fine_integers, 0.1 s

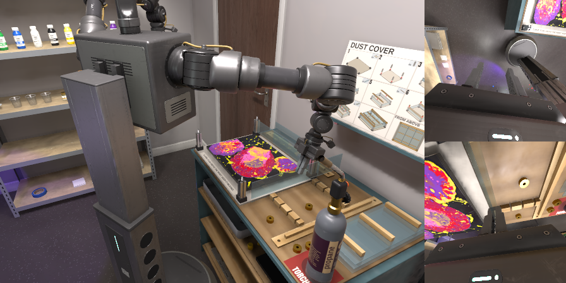R 390 -479 956, -29 17 -94, -50 -86 0, 4. L 452 300 1304, 0 0 -100, -60 -80 0, 50. Base. Camera -528 -733 1588, 70 53 -48, 58 -81 -3
38976,-47878,95628,-29054,7836,5046,414,45179,30034,130373,-29810,9898,19,5002,0,0,0

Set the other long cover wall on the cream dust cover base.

38688,-46771,101458,-29078,7774,5142,19,45138,30071,130379,-29813,9900,8,5002,21,0,-3
